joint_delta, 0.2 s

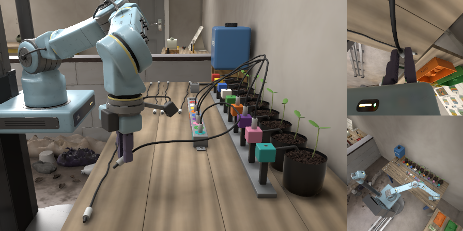R joints 30 71 -64 63 -95 -91 -95, 435 -543 100, -3 -2 -100, 60 -80 0, 11. Torso joints 493. Base. Camera 529 -1087 359, 0 95 -31, 100 0 -1

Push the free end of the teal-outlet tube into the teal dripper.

R533458584473558449581489
